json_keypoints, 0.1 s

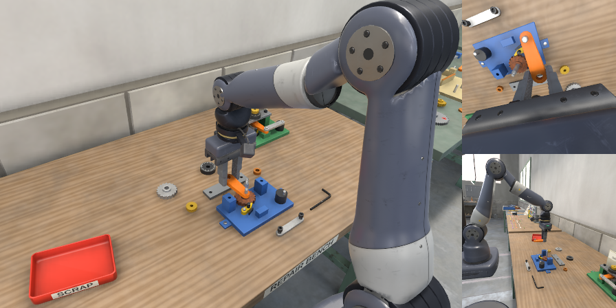R 479 -11 130, 0 -1 -100, -3 100 -1, 27. Base. Camera 14 365 641, 63 -51 -59, -60 -80 5
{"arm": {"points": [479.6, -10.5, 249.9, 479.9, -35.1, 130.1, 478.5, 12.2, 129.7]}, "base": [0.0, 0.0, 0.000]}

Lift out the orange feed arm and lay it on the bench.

{"arm": {"points": [478.5, 36.8, 245.5, 478.6, 25.8, 125.5, 477.9, 46.9, 125.4]}, "base": [0.0, -0.1, 0.000]}
